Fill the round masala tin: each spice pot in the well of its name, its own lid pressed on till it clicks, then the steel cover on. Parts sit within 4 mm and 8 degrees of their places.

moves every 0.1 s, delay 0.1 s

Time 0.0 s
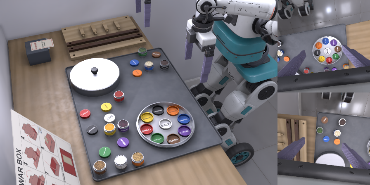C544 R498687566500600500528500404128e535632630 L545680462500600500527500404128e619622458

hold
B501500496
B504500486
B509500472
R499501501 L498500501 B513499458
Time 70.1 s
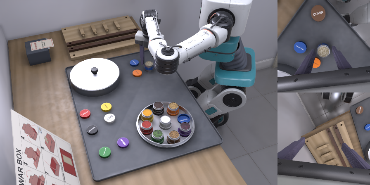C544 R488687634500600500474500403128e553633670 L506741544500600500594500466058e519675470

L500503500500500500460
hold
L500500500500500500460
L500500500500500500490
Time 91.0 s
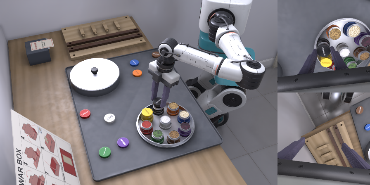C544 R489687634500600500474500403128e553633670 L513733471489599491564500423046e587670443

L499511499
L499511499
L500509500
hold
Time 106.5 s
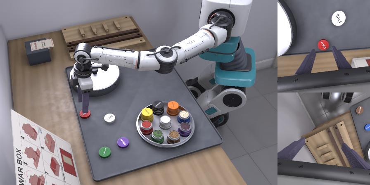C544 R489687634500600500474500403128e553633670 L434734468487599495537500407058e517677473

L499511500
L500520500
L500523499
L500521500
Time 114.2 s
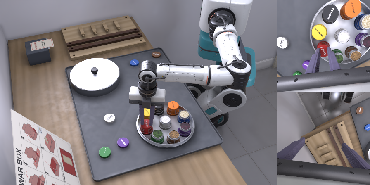C544 R489687635499600500474500403128e553633670 L500735445499600500599501486024e575670443

hold
hold
L499509499500500499534
L499502499
L498495500
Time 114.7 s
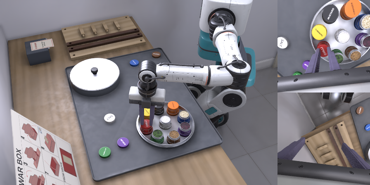C544 R489688634500600500474500403128e553633670 L500735445500600500599500486024e575671443

L495489502
L486490506
L475497510
L465500514
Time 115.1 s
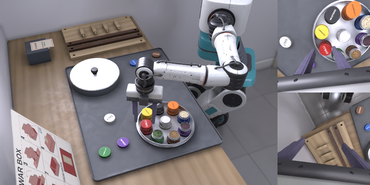C544 R489687634500600500474500403128e553633670 L496732447500600500599500486058e568672443

L458500517
L455500518
L456501518
L458502517
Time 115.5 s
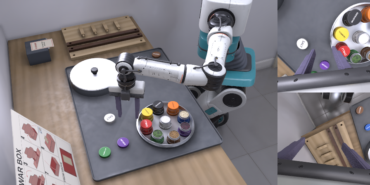C544 R488687634500600500474500403128e553633670 L477732454501600500599499486058e548675449

L461504516
L471506512
L483506507
L492503502
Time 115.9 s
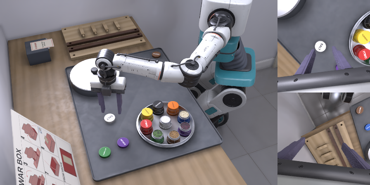C544 R488688634500600500474500403128e553633670 L462734461501600500599499486058e535678456

hold
hold
hold
L500511501e503499498
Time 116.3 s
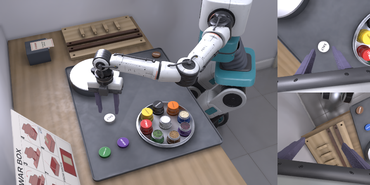C544 R489687634500600500474500403128e553633670 L461735461500600500599500486058e535678456

L500521501
L500523500
L501522500
L501516500
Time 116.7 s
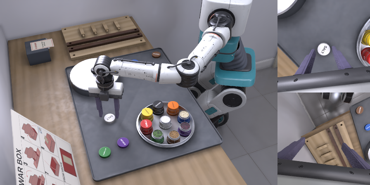C544 R488687634500600500474500403128e553633670 L461744461500600500599500486058e536679455

L500509500500500501460
L499504500500500501460
L500502500500500500460
L500501500500500500460
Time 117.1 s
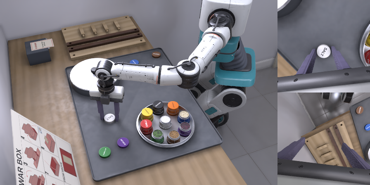C544 R489687634500600500474500403128e553633670 L461746461500600500599500486046e536679455

L500501500500500500490
L500501500500500500490
L500501500500500500490
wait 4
L500493500
L501484500
L506475499
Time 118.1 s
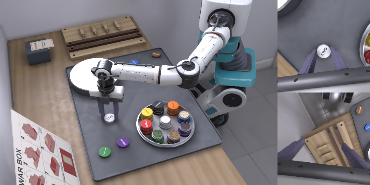C544 R488688634500600500474500403128e553633670 L461744461499600500599501486046e537679455

L512471498
L525472496
L537477494
L545487493
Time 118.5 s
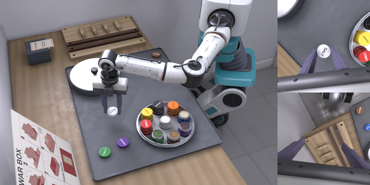C544 R488688634500600500474500403128e553633670 L470732460499600499599501486046e546675449

L549496493
L550500493
L550501492e548494490
L550501492
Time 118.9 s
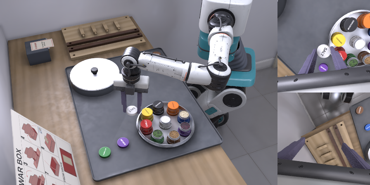C544 R488687634500600500474500403128e553633670 L491730456499600499599501486046e568672443

L550501493
L548503493
L543505494
L531506495e530501504
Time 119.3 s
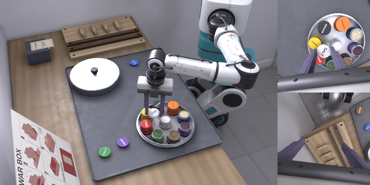C544 R489687634500600500474500403128e553633670 L513731453499600499599501486046e590669444

L519505497501500499500e518503503
L509504499e507499502
hold
hold
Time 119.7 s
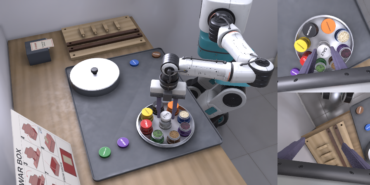C544 R488688634500600500474500403128e553633670 L520733452500600500599500486046e595669445

hold
L499505499
L499511499
L499511499
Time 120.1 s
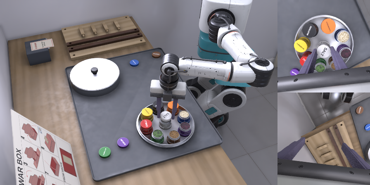C544 R489687634500600500474500403128e553633670 L520734452500600500599500486046e595669444

L500508500
L500505500
hold
hold
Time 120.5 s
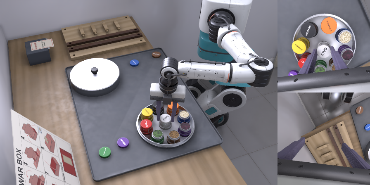C544 R489687634500600500474500403128e553633670 L520737452499600500599501486046e595669444

L500502500500500500512
hold
hold
hold
L500499500
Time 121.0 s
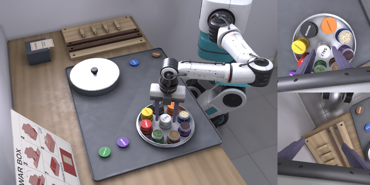C544 R488688634500600500474500403128e553633670 L520738452500600500599500486058e595669444

L501492500
L501487500
L500491500
hold
